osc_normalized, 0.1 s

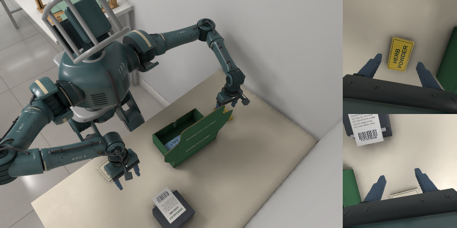R 422 -159 129, 25 -3 -97, -1 -100 3, 69. L 421 419 57, 1 0 -100, -26 -97 0, 82. Base. Camera 759 -287 1046, -40 40 -82, 68 74 3

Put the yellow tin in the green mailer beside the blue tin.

[0.000, 0.000, 0.000, 0.000, 0.000, 0.000, -0.26, 0.000, 0.000, 0.000, 0.000, 0.000, 0.000, -0.50, 0.000, 0.000, 0.000]
